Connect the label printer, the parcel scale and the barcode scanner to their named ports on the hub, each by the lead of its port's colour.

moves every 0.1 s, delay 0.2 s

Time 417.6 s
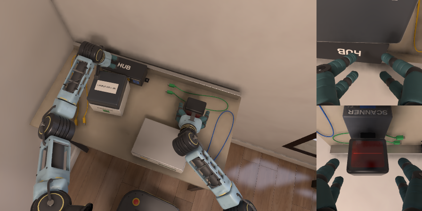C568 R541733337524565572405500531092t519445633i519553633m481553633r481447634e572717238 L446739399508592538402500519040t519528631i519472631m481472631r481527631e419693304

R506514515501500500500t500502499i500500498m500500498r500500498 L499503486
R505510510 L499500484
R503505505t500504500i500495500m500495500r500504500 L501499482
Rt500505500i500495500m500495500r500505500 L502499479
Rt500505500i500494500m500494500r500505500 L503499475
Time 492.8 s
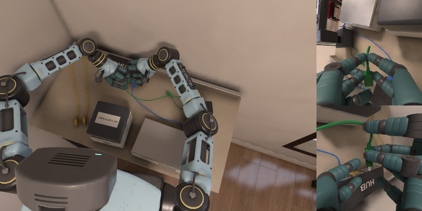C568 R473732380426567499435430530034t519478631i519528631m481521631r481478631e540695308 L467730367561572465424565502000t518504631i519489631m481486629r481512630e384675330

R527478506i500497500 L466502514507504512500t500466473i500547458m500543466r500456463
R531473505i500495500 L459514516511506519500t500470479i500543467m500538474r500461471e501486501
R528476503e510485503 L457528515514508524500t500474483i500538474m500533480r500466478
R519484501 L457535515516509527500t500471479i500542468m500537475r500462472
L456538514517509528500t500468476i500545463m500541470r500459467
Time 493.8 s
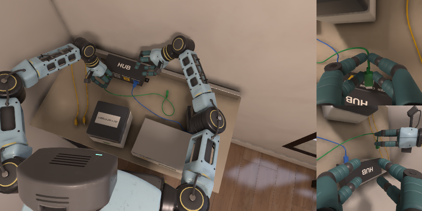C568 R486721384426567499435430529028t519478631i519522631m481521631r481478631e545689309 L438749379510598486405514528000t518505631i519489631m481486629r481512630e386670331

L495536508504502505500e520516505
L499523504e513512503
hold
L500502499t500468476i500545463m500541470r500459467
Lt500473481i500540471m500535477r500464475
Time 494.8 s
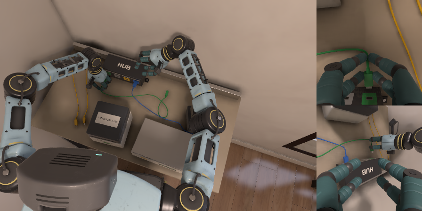C568 R486721384426567499435430529028t519478631i519522631m481521631r481478631e545689309 L433764383497600493406500533000t518505631i519489631m481485630r481512630e391675332

L501502510501506499500
L502503513501506499500
L503501513
L504500511
L504499508
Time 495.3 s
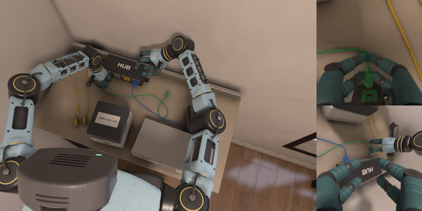C568 R486721384426567499435430529028t519478631i519522631m481521631r481478631e545689309 L433765387498600494408501538000t518505631i519489631m481485630r481512630e394678333

L503499506
L503499505
L502499505
L502499505
L502499505
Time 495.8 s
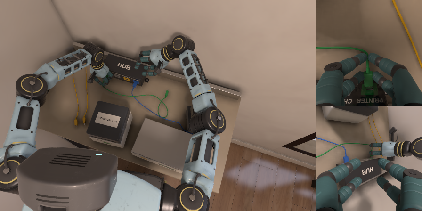C568 R486721383426567499435430529028t519478631i519522631m481521631r481478631e545689309 L434765390498600494408501538000t518505631i519489631m481485630r481512630e399680333

L502499505t500477486i500534479m500529484r500470482
L503499507t500474483i500538474m500534479r500466478
L503499508t500471479i500542468m500538474r500462472
L504499508t500468476i500545463m500542469r500459467
L504499508t500466473i500547457m500544464r500456462
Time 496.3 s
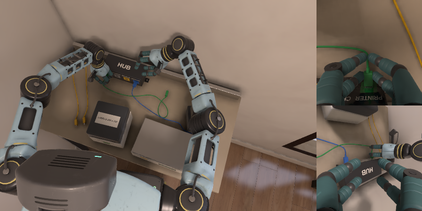C568 R486721383426567499435430529028t519478631i519522631m481521631r481478631e545689309 L435765392498600493408501538000t518505631i519489631m481485630r481512630e402681333

Lt500464471i500548454m500546461r500455459
L503499505
hold
hold
hold
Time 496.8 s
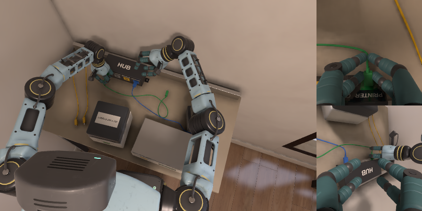C568 R486721383426567499435430529028t519478631i519522631m481521631r481478631e544689310 L435765393498600493408501538000t518505631i519489631m481485630r481511630e404682333

L501500502
L500500499
L500500497
L499499495
hold
hold
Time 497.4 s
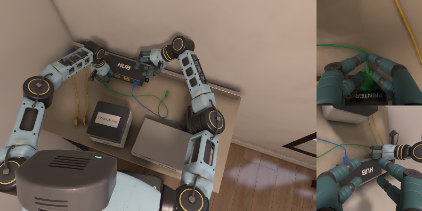C568 R486721383426567499435430529028t519478631i519522631m481521631r481478631e545689310 L435765392498600494408501538000t518505631i519489631m481486630r481511630e402681333

L500499496
hold
hold
L500499498500500500500
hold
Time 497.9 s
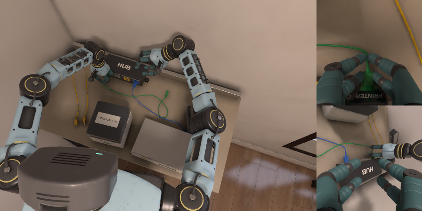C568 R486721384426567499435430529028t519478631i519522631m481521631r481478631e545689309 L435765392498600494407501538000t518505631i519489631m481486630r481511630e400680333

hold
hold
L500499498
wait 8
R515497483502498500500t500499501i500501500m500502501r500499501 Lt500467474i500546459m500543465r500457463
R530495469504496499500 L500498498t500483487i500531480m500529483r500472482
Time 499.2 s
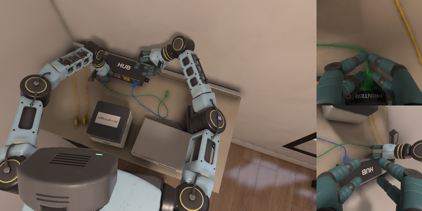C568 R486721384426567499435430529028t519478631i519522631m481521631r481478631e545689309 L435765392498600494407501538000t518505631i519489631m481486630r481511630e401681333

R543493457505494499500t500499500r500499500 L500493497t500506498i500503497m500505498r500497498
R547492453505493499500m500501500 L500486496t500516500i500489500m500493501r500510501
R547492452504493499500 L499475496t500517500i500486501m500492501r500510501
R546492452504493500500 L499467496501498500500t500512501i500488502m500494502
R546492452504492500500e540498461 L504469491501487500500t500506500i500493501m500495501r500506500
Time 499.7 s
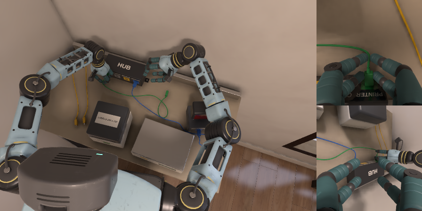C568 R500719371427568499433429522030t519477631i519523631m481523631r481477631e564694297 L435762392498600494408500538012t518515630i519487630m481483630r481517631e399678333

R547493453505492500500 L510475485502474501500t500501500r500503500
R547493453505492499500 L515481480503463501500r500501500
R547493453504493499500e522496472 L516483479503459501500e493481499
R546493453504493499500e527489456 L516484478503457501500
R546493453504493499500 L516484478503457501500
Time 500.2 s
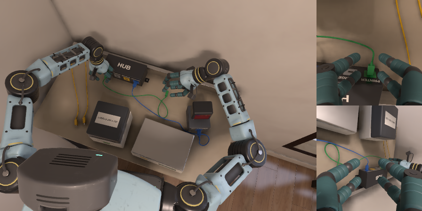C568 R519717352428569497431428510030t519477631i519523631m481523631r481477631e580693279 L438752387498600497400499510030t518523631i519477631m481477631r481523631e393671333

R546493452505493499500 L516484478503457501500
R546492453505493499500 L516483478503457501500e501484499
R546492453504492499500 L516484479503458501500e502483498
R543492456504493499500 L516484479503458501500e505484499
R530494468503494500500 L516484478503458501500e507483499
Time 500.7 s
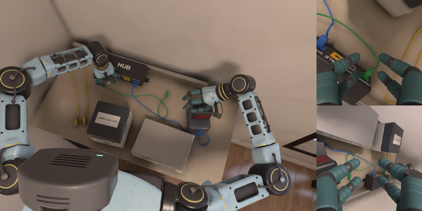C568 R539714334429570495430429499030t519477631i519523631m481523631r481477631e590685259 L446745379497600500413498451030t518523631i519477631m481477631r481523631e392663332

R516497482 L516484478503457501500
R505498493 L515484479502457500500
L515485480502457499500
R499499499 L515485479502457498500
L516484479502457497500e506486498
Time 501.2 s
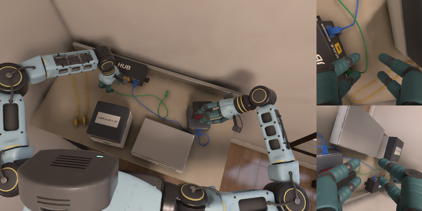C568 R549712324429571493430429492030t519477631i519523631m481523631r481477631e592679251 L453738371495600503457500410030t518523631i519477631m481477631r481523631e394656331

L516484478501457497500e506485497
L515484479501458496500e506485497
L514485479501458496500e505487497
L514486480501458496500e505486496
L515487479501457496500
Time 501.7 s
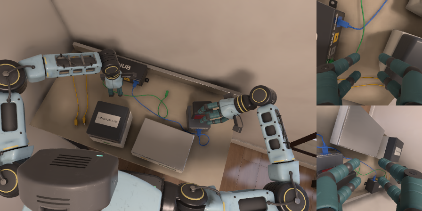C568 R549712324429571493430429492030t519477631i519523631m481523631r481477631e592679251 L460732362497600503517503402030t518523631i519477631m481477631r481523631e396650330

L516487478501457496500
L516488478501457496500
L516489478502458496500
L516490478501458496500e513484495
L514491479501460497500
